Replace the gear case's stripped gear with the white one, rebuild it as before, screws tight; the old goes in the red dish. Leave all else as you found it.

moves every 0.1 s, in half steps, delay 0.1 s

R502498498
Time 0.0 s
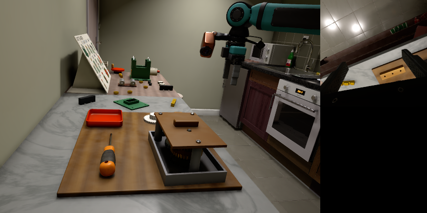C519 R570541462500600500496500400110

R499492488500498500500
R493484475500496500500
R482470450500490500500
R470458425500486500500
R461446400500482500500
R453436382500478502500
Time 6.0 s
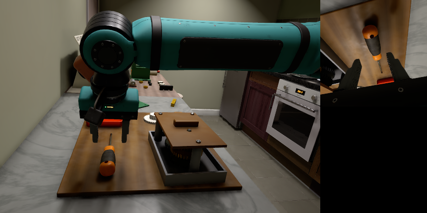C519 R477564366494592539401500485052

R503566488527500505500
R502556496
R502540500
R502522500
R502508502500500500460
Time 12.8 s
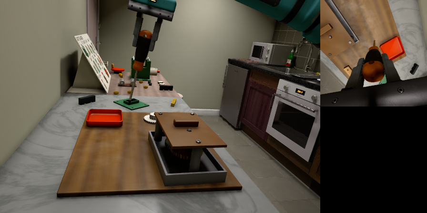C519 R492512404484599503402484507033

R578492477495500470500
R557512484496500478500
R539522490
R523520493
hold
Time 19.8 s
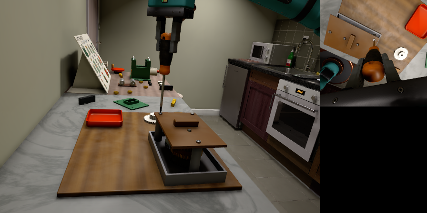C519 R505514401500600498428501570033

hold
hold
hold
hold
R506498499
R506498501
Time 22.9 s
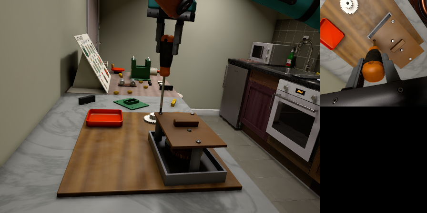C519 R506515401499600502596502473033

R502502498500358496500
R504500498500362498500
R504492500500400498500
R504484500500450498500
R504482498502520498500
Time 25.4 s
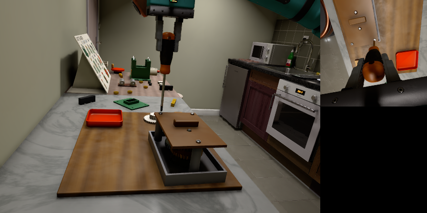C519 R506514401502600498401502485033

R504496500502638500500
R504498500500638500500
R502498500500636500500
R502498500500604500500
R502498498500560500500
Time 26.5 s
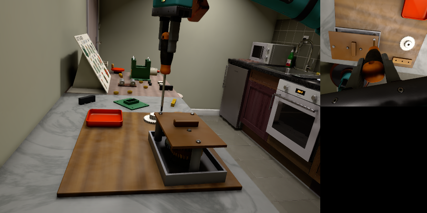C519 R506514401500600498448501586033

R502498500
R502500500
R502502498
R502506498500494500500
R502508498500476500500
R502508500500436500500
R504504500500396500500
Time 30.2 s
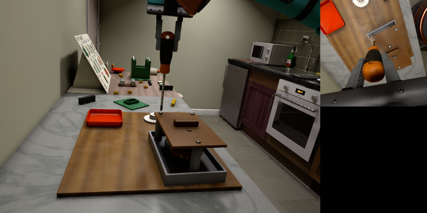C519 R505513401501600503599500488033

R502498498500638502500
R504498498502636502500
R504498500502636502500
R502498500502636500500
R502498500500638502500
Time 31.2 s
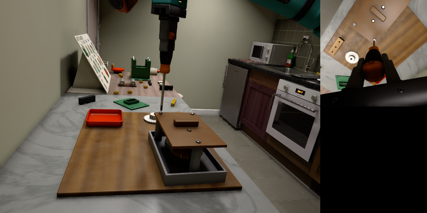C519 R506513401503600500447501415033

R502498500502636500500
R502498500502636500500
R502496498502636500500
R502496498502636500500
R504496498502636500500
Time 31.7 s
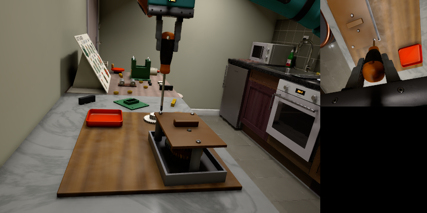C519 R505513401501600498400501499033

R502498500500636500500
R502498500500632500500
R502498500500598500500
hold
R502496498500518500500
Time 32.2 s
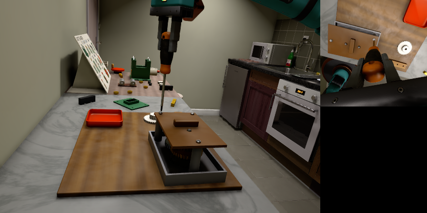C519 R505513401500600498442501581033

hold
hold
hold
R504498500
R502500500500502500500
R502500498
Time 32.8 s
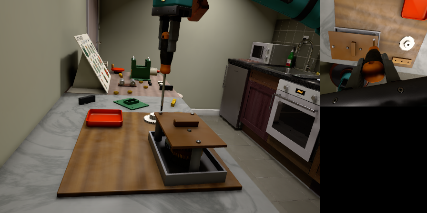C519 R505513401499600498448501586033

R502502498500500500500
R502506498500494500500
R504508500500482502500
R504508500500444500500
R504504500500404500500
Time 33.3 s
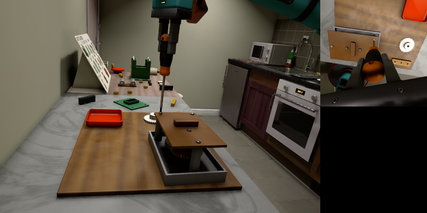C519 R505515401499600498444501583033

R502502498500374498500
R502502498500362498500
R504502498500358498500
R504502500500356500500
R504502500500356498500
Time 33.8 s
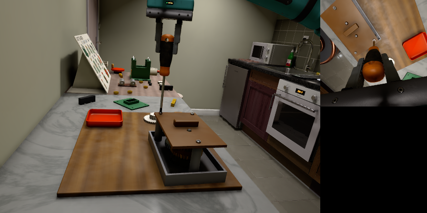C519 R505515401501600498400501506033

R504502500500358498500
R504502500500358498500
R504502500500358498500
R504502500500356498500
R504502500500356498500
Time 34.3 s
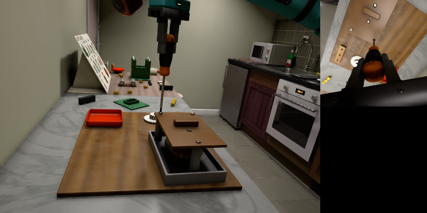C519 R506515401502600500445501417033

R502502500500358498500
R502502500500358498500
R502502500500358498500
R502502500500356498500
R502502502500356498500
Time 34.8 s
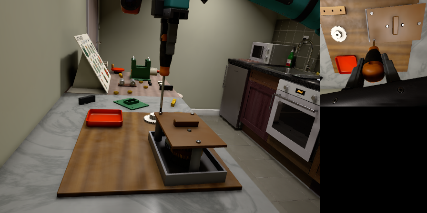C519 R506515401501600502544501410033

R502502500500358498500
R502502500500358498500
R502502500500358498500
R502502500500356498500
R502502500502358498500
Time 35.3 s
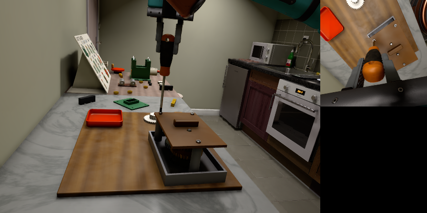C519 R506515401499600502600501493033

R502502500502362498500
R502502500502400498500
R502502500502444498500
hold
R502502498502494498500
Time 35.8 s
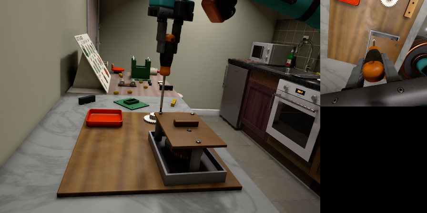C519 R506515401498600501578501563033

hold
hold
R502492500
R502484500500508498500
R502482500500544498500
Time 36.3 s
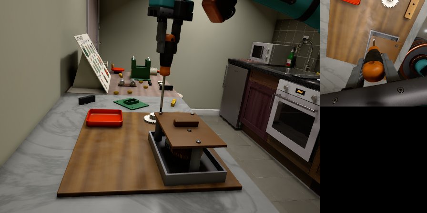C519 R505514401499600501577500564033

R504486500502588500500
R504494498502620500500
R504496498502632502500
R502496498500634502500
R502498500500636502500
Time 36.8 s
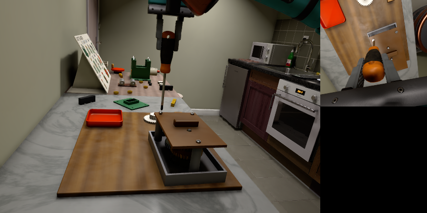C519 R506513401501600503600499500033

R502498500500636502500
R504498500500638502500
R504496500500636502500
R504496500500636500500
R502498500502636500500
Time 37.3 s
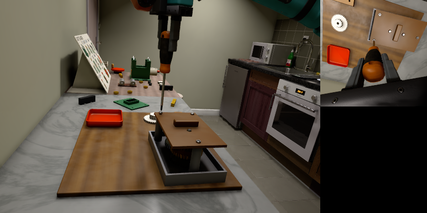C519 R506513401502600501554500416033

R502498498502636500500
R502498498502636502500
R504496498502636502500
R502498500502636502500
R502498498502636500500
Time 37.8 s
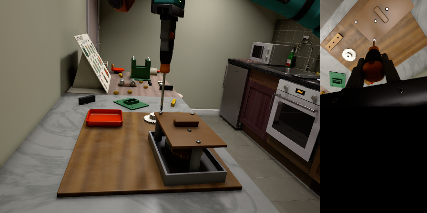C519 R506513401503600500458501409033

R502498498502636500500
R502498498502638500500
R502496500502638500500
R502496500502636500500
R502496500502636500500
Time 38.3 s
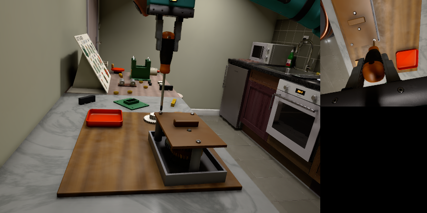C519 R505513401501600498401501488033

R504498498502636500500
R504498498500636500500
R504498498500634500500
R502496500500600500500
R502498500500558500500
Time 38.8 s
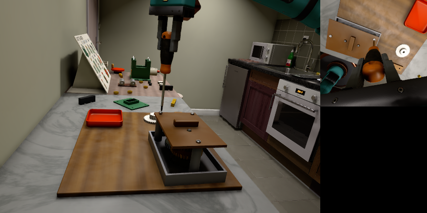C519 R506513401499600498435501576033

hold
hold
R502496500
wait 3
R502498498
hold
R502502498
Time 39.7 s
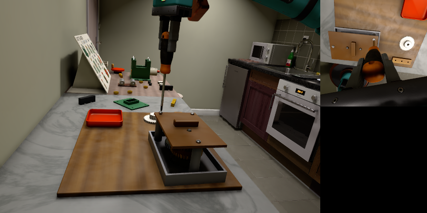C519 R505513401499600499448501586033

R502506498500494500500
R502510500500472500500
R504506500500432500500
R504502500500392500500
R504500498500368500500
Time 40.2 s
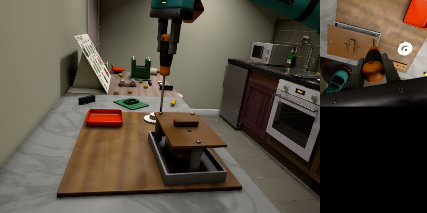C519 R505515401499600498430501572033

R502500498500360498500
R504500498500358500500
R504500500500358500500
R504500500500358500500
R504500500500358498500
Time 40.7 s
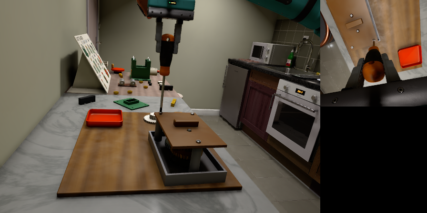C519 R505515401501600498402501478033

R502500500500358498500
R504500500500358498500
R504500500500358500500
R504500500500358500500
R504500500500358498500
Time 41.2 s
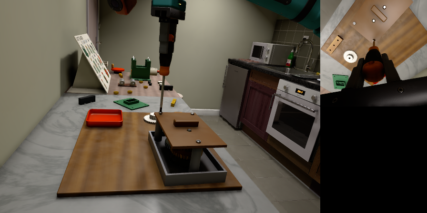C519 R506515401502600500470501405033

R502500500500358498500
R502500500500358498500
R502500500500358498500
R502500500500358498500
R502500500500358498500
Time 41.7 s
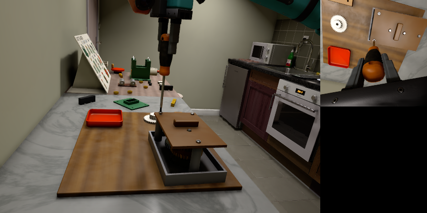C519 R506514401501600502567501426033

R502500500500358498500
R502500500500356498500
R502500500500356498500
R502500500500358498500
R502500500500372498500
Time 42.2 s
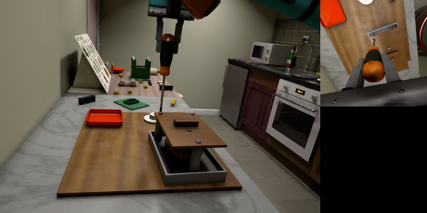C519 R505514401499600501598501521033

R502500500502414498500
R502500498502456498500
hold
hold
hold
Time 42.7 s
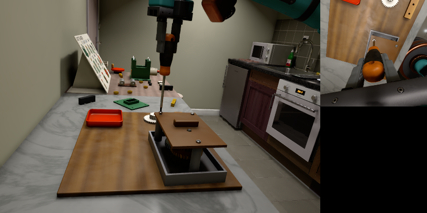C519 R505514401499600501577500564033

R504490500
R504482500500508500500
R504482500500546500500
R502488500500588500500
R502494498500620500500
R502496498500632500500
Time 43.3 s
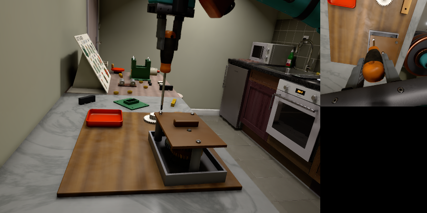C519 R506512401499600502589500546033

R504496500500636500500
R504496500502636500500
R502498500502636500500
R502498498502636502500
R502498498500636502500
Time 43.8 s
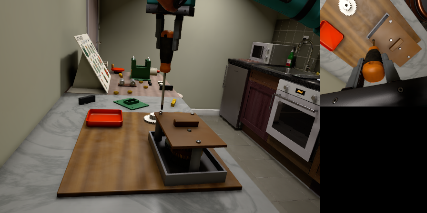C519 R506512401502600502588499452033

R504498500500636502500
R504498500502636502500
R502498500502636502500
R502496498502636502500
R502496498502638500500
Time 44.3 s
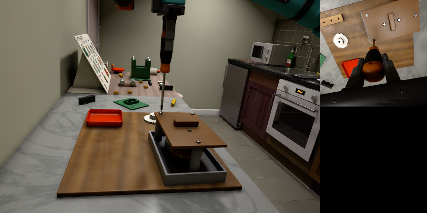C519 R506513401503600501507500400033

R502496498500638500500
R502498500502636500500
R502498500502636500500
R504498500502636500500
R502498498502636500500
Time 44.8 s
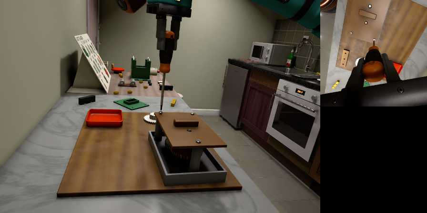C519 R505513401502600499419501441033

R502498498502636500500
R502496498502636500500
R504496500502636500500
R504496500502636500500
R504498500500634500500
